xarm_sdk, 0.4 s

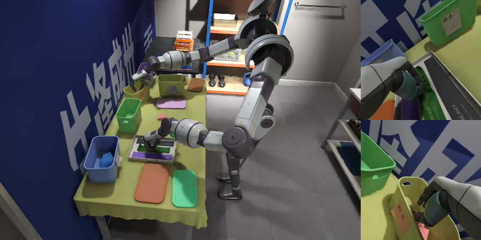R 849 -212 120, 11 -1 -99, 96 25 10, 22, tips 21 37 153, 30 79 155, 6 79 155. L 633 329 26, 0 -1 -100, -100 0 0, 0, tips 22 -54 151, 29 -69 153, 4 -60 152. Base. Camera 384 1386 1125, 6 -78 -63, -100 -9 2
right.set_servo_cartesian([849.0, -211.8, 120.3, 174.0, 1.9, 104.3])
right.set_gripper_position(159)
right.move_thumb(21.5, 36.6, 153.1)
right.move_index(30.0, 79.1, 154.6)
right.move_middle(6.0, 79.4, 154.6)
left.set_servo_cartesian([632.8, 329.1, 25.8, -179.8, -0.4, -90.2])
left.set_gripper_position(0)
left.move_thumb(22.0, -54.3, 150.7)
left.move_index(28.9, -68.7, 153.5)
left.move_middle(3.7, -60.1, 151.8)
base.move(0.0, 0.0, 0.0)

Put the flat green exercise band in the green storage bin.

right.set_servo_cartesian([850.2, -211.1, 142.5, 174.1, 1.9, 104.3])
right.set_gripper_position(158)
right.move_thumb(21.6, 36.0, 152.8)
right.move_index(29.9, 79.7, 154.9)
right.move_middle(5.9, 79.7, 154.2)
left.set_servo_cartesian([631.8, 330.4, 44.0, -180.0, -0.2, -90.2])
left.move_thumb(29.0, -96.5, 125.4)
left.move_index(29.0, -37.8, 137.4)
left.move_middle(6.7, -48.1, 144.8)
base.move(0.0, -0.1, 0.0)
